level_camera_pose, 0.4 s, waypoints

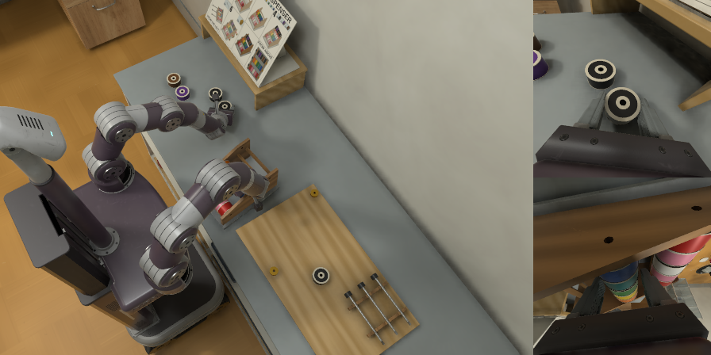R -71 1449 689, -33 81 48, -76 8 -65, 64. L -129 1526 1042, 9 58 81, 99 0 -12, 55. Base. Camera 1548, 2 90 43, 100 -2 0
R482862422467581548424508435064 L468882511509558581599500488055 B500500500

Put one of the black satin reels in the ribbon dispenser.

R487851416476584548428518433069 L471870505508566575600494495046
